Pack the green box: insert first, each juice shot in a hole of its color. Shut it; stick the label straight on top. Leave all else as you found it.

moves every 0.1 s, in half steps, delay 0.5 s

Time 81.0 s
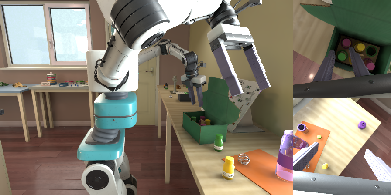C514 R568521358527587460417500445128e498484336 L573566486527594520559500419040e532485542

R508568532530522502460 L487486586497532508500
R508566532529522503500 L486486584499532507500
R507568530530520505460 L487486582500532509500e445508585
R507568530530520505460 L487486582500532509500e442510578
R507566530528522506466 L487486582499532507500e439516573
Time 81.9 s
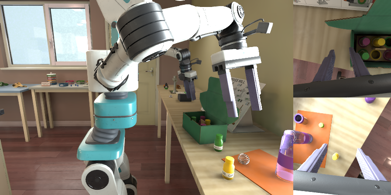C514 R570541367518597481407510465069e500490334 L569562509525596511531502405040e520487566

R506564528526522511500e509518500 L487486582500534504500
R507562530526522511500e510514502 L489486583499534503500
R506558528523520510500 L488486576499530503500
R504536516514512509500 L493490547498518501500
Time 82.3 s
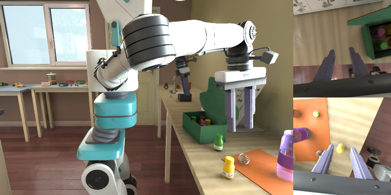C514 R572555374510599499402510484045e502495333 L566559528523597503507502400040e505492582

R503512505505504502500 L497498515
L500500500503502501500
hold
hold
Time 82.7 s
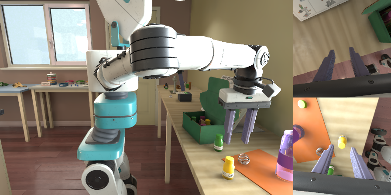C514 R573569380503599517400502502045e505499333 L564556545521598496482500402040e491499592

R499530507
R497560515
R498568517
R500558513
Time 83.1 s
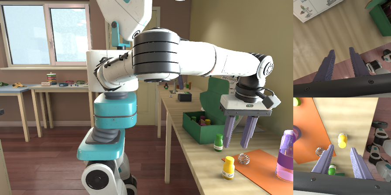C514 R573572381501598521400500506045e506500333 L563555549520598495476500403040e487501594

R499548512
R500538509
R500522504500500500500
hold
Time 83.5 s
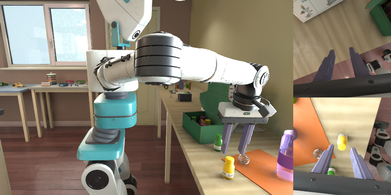C514 R573582384501598521400500506045e508503334 L563555549520598495476500403040e488500594

R500500500
R500500500500500500478
hold
hold
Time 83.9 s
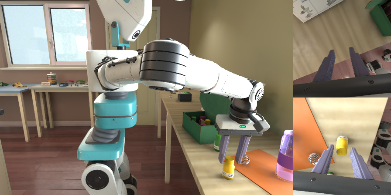C514 R573590386501598521400500506045e510505335 L563555549520598495476500403040e488500594

hold
hold
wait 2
R500500500500500500496
hold
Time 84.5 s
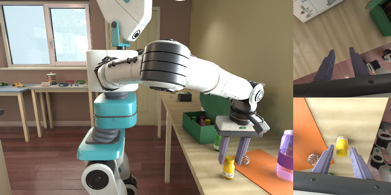C514 R573590386501598521400500506027e510505335 L563555549520598495476500403040e488500594

hold
R500454500
R500410500
R500390500 L498500501
R500396504500502500500
R500418525500510500500
R498444553498518501500e517464520
R499468580496526502500
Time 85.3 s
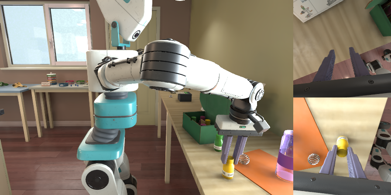C514 R573587386501598521400500506026e509504335 L563555549520598495476500403040e488500594

R498484596498534501500 L501500502
R498492603500536500500
R498494603500536500500e546462553
R499494605500536500500e546458562
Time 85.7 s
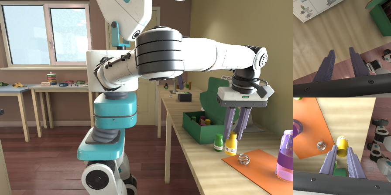C514 R573565388502598521400500509026e508499335 L563555549520598495476500403040e488500594

R499492605500538500500e544460567
R498494603500538500500e543464572
R498494603502536499500e539466579
R499496605502536499500e536468585
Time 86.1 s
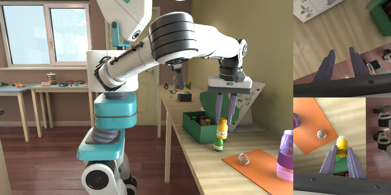C514 R573561410506598517406500535026e518489346 L563555549520598495476500403040e488500594

R499500605502538499500e532470591
R498506603503538496500
R498510603503536496500
R498514603504536498500
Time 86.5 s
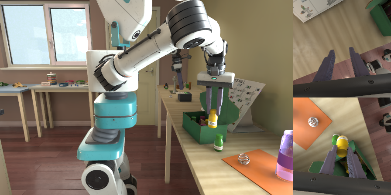C514 R572559433511598514420500559026e528480362 L563555549520598495476500403040e488501594

R498516596504534498500
R499510559503522496500
R500502521
hold
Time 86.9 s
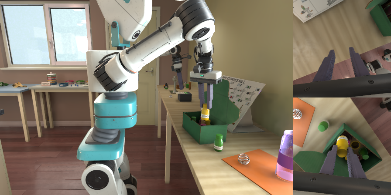C514 R572560456515598511439501579026e534475384 L563555549520598495476500403040e488501594

hold
hold
hold
R500542500
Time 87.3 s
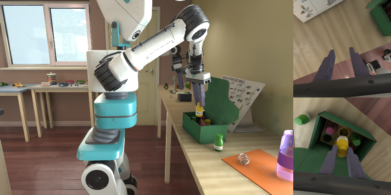C514 R572563472518598509456501590026e536475398 L563555550520598495476500403040e488501594

R498582501
R499586503e517528518
R499564503
R498546501
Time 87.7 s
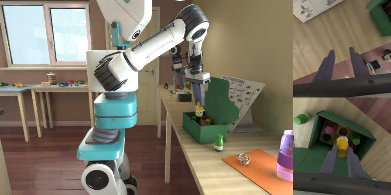C514 R572563472519598509456500590026e536475397 L563555549520598495476500403040e488501594

R499538498
R502538499
R499540498
R498524501
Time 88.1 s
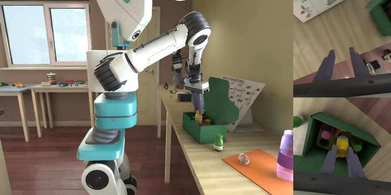C514 R572578472519598509456500590026e540481401 L563555549520598495476500403040e488500594

R498508501
hold
hold
R500500500501500502513
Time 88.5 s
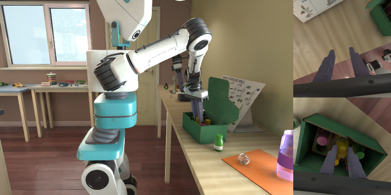C514 R572587472519598509456500590026e542485403 L563555549520598495476500403040e488500594

hold
R500500500500500500500
hold
hold
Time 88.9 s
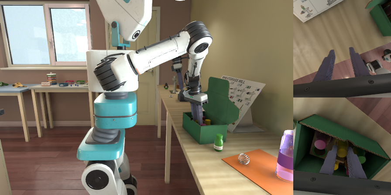C514 R571589472519598509456500590026e542485403 L563555549520598495476500403040e488500594

hold
R499476498
R496434497
R497420481501502497506
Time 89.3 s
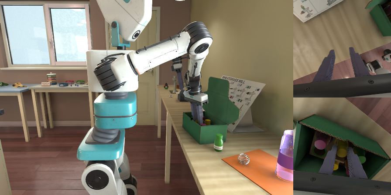C514 R571589472519598509456500590039e542485403 L563555549520598495476500403040e488500594

R502440452501508493500
R508468426502514487500e468456440
R512486408505518484500
R511496397506520481500e469482415
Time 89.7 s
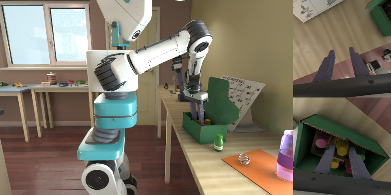C514 R571582472519598509456500590039e541482401 L563555549520598495476500403040e488500594

R510498395506520481500e478514394
R513498396507520483500e480544381
R513500396507520483500e473564376
R510498420506514486500e471558407
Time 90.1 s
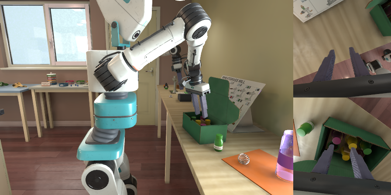C514 R572574460527596509462501593045e536475392 L563555549520598495476500403040e488501594

R505498463e485530458
R503500494499502498500e499508494
R501500502
hold
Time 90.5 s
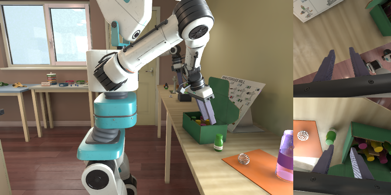C514 R575573437541591510477500597045e530477369 L563555549520598495476500403040e487500594

R510522502
R531562506
R540580508
R538570507e533558515
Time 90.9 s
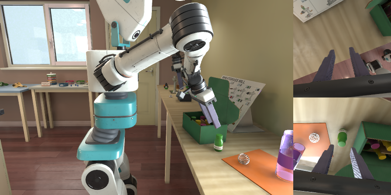C514 R576573430546588509482499598045e526485356 L563555549520598495476500403040e487501594

R524546503
R510520502
hold
hold
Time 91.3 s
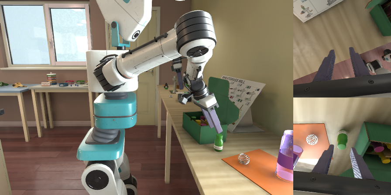C514 R580581431546589509482500598045e529488359 L563555549520598495476500403040e488501594

R499500498500500500478
hold
hold
hold
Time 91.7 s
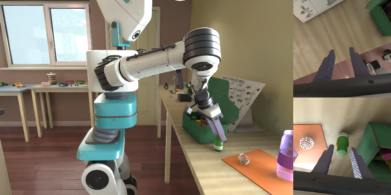C514 R584590432546588509482500598045e534496361 L563555549520598495476500403040e488500594

hold
hold
hold
hold
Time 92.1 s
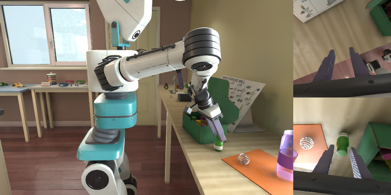C514 R584590431546588509482500598026e534496361 L563555549520598495476500403040e488501594

R500454500
R500408500
R499388503
R498394505e473448496
R505414527
R508436554
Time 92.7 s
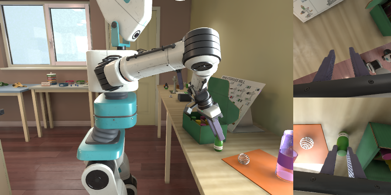C514 R584586431546588509482500598025e533495360 L563555549520598495476500403040e488501594

R512462582
R514482599
R516508603e539492599
R515522596
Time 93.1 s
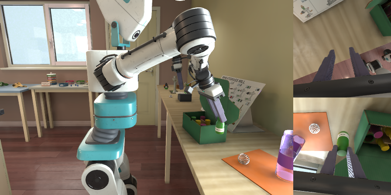C514 R584564434546588509482499598025e528484360 L563555549520598495476500403040e488501594

R508518559
R503506519
hold
hold
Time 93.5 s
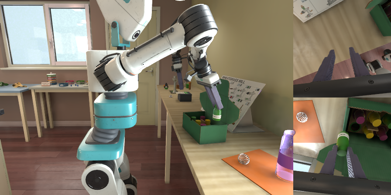C514 R587560454546589509482500598025e536481378 L563555549520598495476500403040e488501594

hold
hold
R501542497
R503584496
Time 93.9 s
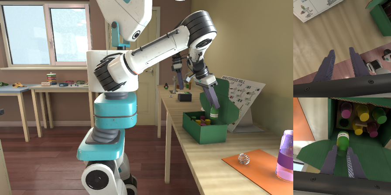C514 R588562461546588509482500598025e538482385 L563555549520598495476500403040e488501594

R502588499
R500564500
R497544499
R500536500
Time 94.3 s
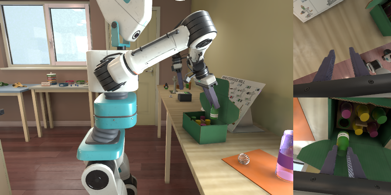C514 R588565461546588509482500598025e539483385 L563555549520598495476500403040e488501594

R500538500e507516510
R500540500e507514512
R500526500
R500508500
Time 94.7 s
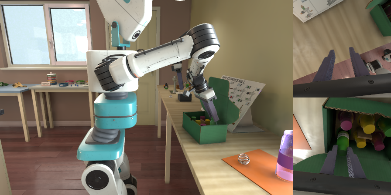C514 R588580461546588509482500598025e542490387 L563555549520598495476500403040e488501594

hold
hold
R500500500500500500513 L511498487498516501493
R499494498 L523498474496532502500
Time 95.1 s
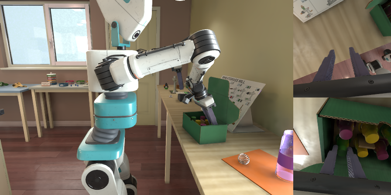C514 R588588461546588509482500598025e544494389 L563555549520598495476500403040e488501594

R494458497 L529498469496538500500e529490487
R488420495498498501500 L527498470496538500500e527486486
R489418488496490502493 L525496471495538498500
R495438478494480506500 L525496471495538498500
R503454471492472506500 L527498470496536497500
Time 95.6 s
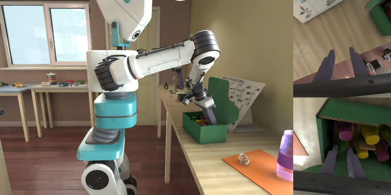C514 R588588461546588509482500598025e544494389 L565555547519598493468499405040e490500592

R506464468493468508500 L527498470495536496500
R505466466493466508500 L527496470494538497500
R504466464492464506500 L528496472494538497500
R504468464492464506500 L527496470494536494500
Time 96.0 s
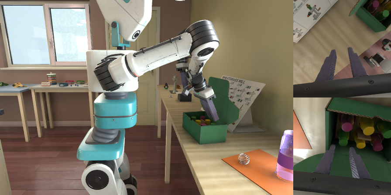C514 R586574459545589510476501597038e540486382 L570554541516597484442496418033e497498589

R506470465493466508500 L525498471494536492500
R507468467495466507500 L525496471494536492500
R507470467496464505500 L528496472494536492500e527498479
R508472469496464505500 L527496470491536491500
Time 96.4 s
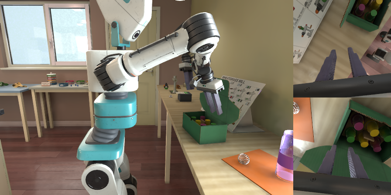C514 R587566452538592514457504590031e537485374 L576554535512597477424495435033e502498586

R512474471497464506500 L524496474491534491500
R514476475498464505500 L515500485495522496500
R516478474499464503500 L506500494
R516482475499464503500
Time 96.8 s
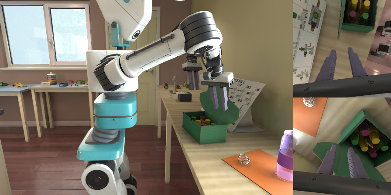C514 R588558444527594519432505573031e533487365 L582553528509595469408496462033e510499581

R518484479501464502500e506506503
R520488483501464502500
R522492482504464503500
R523498483504464503500
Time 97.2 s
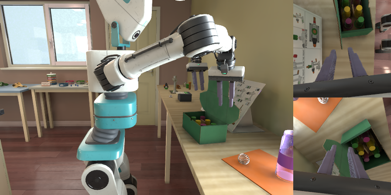C514 R591552438518595524415503552031e532490362 L586553523506593463402499482033e514500578

R524502485504464500500
R524506490504464500500
R526512489505464502500
R527516490507464501500
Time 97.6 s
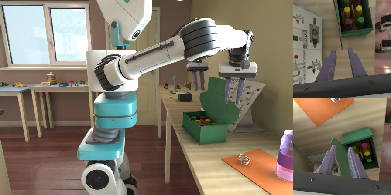C514 R595549433509595529404501527031e534492363 L586552523506593463402499481033e514500578

R525518491506468499500
R514510497504480498500
R504504500
hold
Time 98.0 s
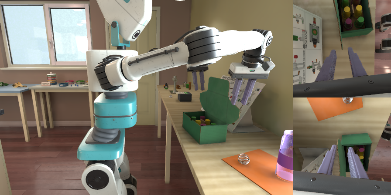C514 R600550430499594534400499500031e539497369 L586552523506593463402499481033e514500578

R500500500500500500500
hold
R500500500
hold
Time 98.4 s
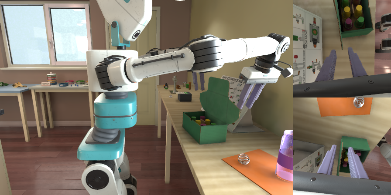C514 R604553429492593537402499481031e541500374 L586553523506593463402499481033e514500578

hold
L497500499
hold
L498500501
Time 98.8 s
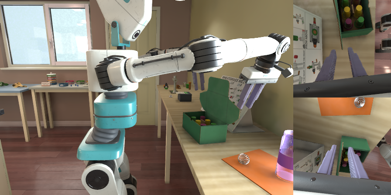C514 R604553429492593537402499481031e541500374 L586552523506593463402499481033e514500578

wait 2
R494526514501500497500 L498528492500500496500
R488552529502500495500 L498554483501500493500
R490560528 L499560480
R495548521 L503548480
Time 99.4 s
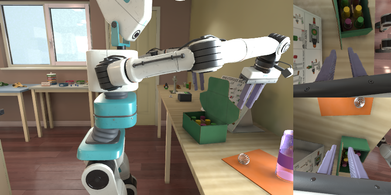C514 R604553429492593537402499481031e541500374 L586553523506593463402499481033e514500578

R498530510 L502528487
hold
R500500500
R500498500500500500468 L500498500500500500468
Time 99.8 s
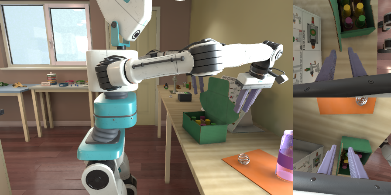C514 R603561433495593537402502481031e541503371 L585561521509593463402502481033e513503580

hold
R500500500 L500500500
hold
hold
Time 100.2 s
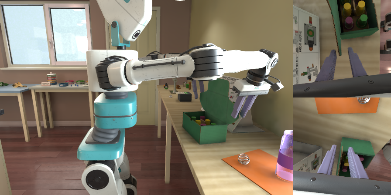C514 R603565434494593537402502481031e541505371 L586565519509593463402502481033e514505579

hold
hold
hold
R490500498498516501500 L490500498500484500500
R480500497499534503500e479484459 L481500494499468503500e475488518
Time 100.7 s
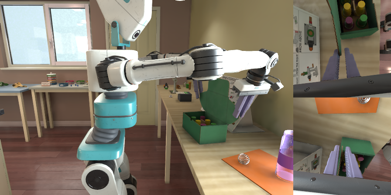C514 R603565435494593537402502481002e541505371 L586565519509593463402502481002e514505579

R474500498499540503500 L475500491499462503500
R473500501499538503500 L477500490499462503500
R474500502500538500500 L478500489500462500500
R473500505500538500500 L477500487500460500500
R474500507499538503500 L478500484499460503500
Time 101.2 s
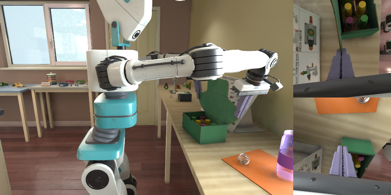C514 R601565434497593538401502489001e539504366 L585565519512593464404502473002e511504581

R475500509499538503500 L480500483499462503500
R476500510499538503500 L482500483499462503500e500482496
R477500512499538503500 L483500482500462500500
R478500514499538503500e493472504 L484500479500462500500
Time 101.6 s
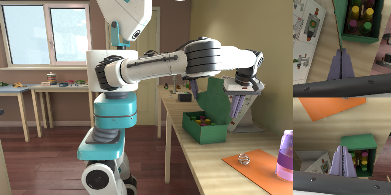C514 R596565434507592538401502515001e535501360 L580565517521592468414502450002e507502584

R478500514499538503500 L486500478498462501500
R479500516499538503500 L488500477499462503500
R480500517499538503500 L490500476501462502500
R481500519500538500500 L491500475500462500500
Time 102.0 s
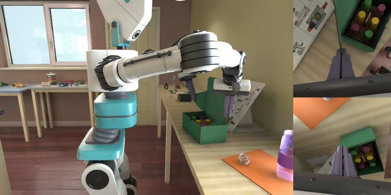C514 R591565436519592534411501547001e530497355 L575565513530592476435501424002e505499585

R483500520500538500500 L491500475500462500500e531474465
R484500522501538502500 L494500476499462503500e533472460
R487500523499538503500 L496500475499462503500
R488500524500538500500 L498500474500462500500
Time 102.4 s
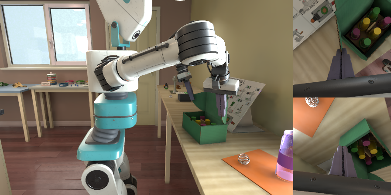C514 R586565440527592527429500570001e530491358 L572565508536592485460501408002e509496581

R490500523500536500500 L500500475500462500500
R490502523502536499500 L500502475499464498500
R491506521503532494500 L500506478501468493500
R488514511504520482500 L493514486502478483500
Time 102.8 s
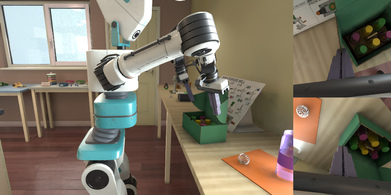C514 R583565444534592518453500588001e533486365 L571565503538592496488500401002e516490572

R486522503506510472500e499490512 L486522491506490472500
R483526498506502468500 L482526496508498469500e516496471
R486528494506496468500 L484528499508502469500e519502467
R489530492503492467500 L486528503508506469500
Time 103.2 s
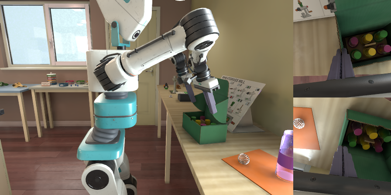C514 R581565448538592509476500597001e535483372 L571565498539592505514500401002e522488564

R489528492502492470500 L488526504510508472500
R493516495502496483500 L492516502507506483500
R497506499
hold
